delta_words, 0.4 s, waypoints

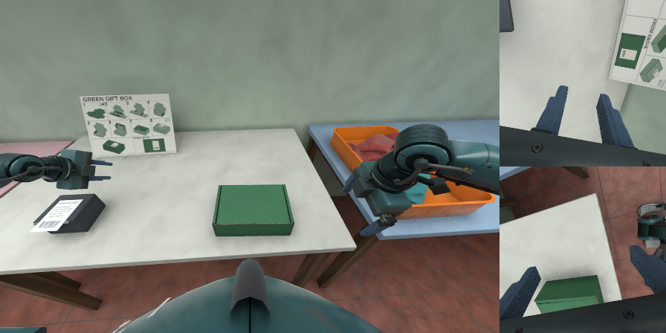R 272 361 250, 0 99 14, -1 14 -99, 110. L -500 394 426, 9 70 71, 7 -71 70, 37. Base. Head 0 41. Camera 542, 0 66 75, 100 0 0

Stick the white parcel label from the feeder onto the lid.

R right 0 tipaway 0 L right 0 B460508543
